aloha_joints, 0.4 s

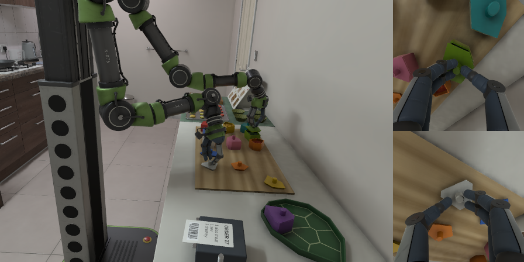R joints -27 0 100 -34 -95 -100, 446 -86 886, -6 8 -99, -54 83 10, 20, tips 0 -20 145, 12 18 147, -12 18 147. L joints 0 29 69 -16 -67 -150, 682 246 933, -9 -6 -99, 88 47 -10, 5, tips 0 11 145, 12 -10 146, -12 -12 146. Torso joints 725. Base. Camera 364 -1033 1353, 2 94 -35, 100 0 6
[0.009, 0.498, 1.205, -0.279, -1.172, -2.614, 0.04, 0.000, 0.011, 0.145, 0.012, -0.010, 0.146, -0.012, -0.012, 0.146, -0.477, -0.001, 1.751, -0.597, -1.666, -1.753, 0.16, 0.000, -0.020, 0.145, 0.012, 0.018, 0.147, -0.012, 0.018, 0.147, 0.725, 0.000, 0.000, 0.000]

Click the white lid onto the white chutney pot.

[0.010, 0.498, 1.126, -0.289, -1.094, -2.590, 0.00, 0.000, 0.003, 0.142, 0.012, -0.003, 0.144, -0.012, -0.005, 0.144, -0.476, -0.004, 1.734, -0.595, -1.647, -1.743, 0.06, 0.000, -0.015, 0.145, 0.012, 0.010, 0.147, -0.012, 0.010, 0.147, 0.725, 0.000, 0.000, 0.000]
